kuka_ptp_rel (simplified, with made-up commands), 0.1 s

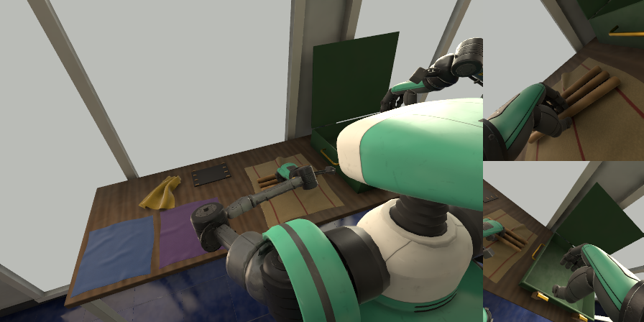R joints 125 82 -69 128 -85 99 -134, 378 -278 325, 0 0 -100, 100 0 0, 45, tips 15 17 124, 21 77 125, 4 77 125, -12 77 122, -28 80 110. L joints 74 28 -84 114 17 -86 82, 510 -11 23, 24 0 -97, -97 4 -24, 15, tips 15 -31 124, 21 -61 126, 4 -61 125, -12 -59 122, -28 -58 109. Torso joints 224. Base. Camera -90 318 700, 75 -17 -63, -29 -95 -8

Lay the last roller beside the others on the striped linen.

L: PTP_REL {A1 -0.03, A2 -0.12, A3 0.02, A4 -0.44, A5 -0.02, A6 0.30, A7 -0.12}
L: GRIP(0.4)
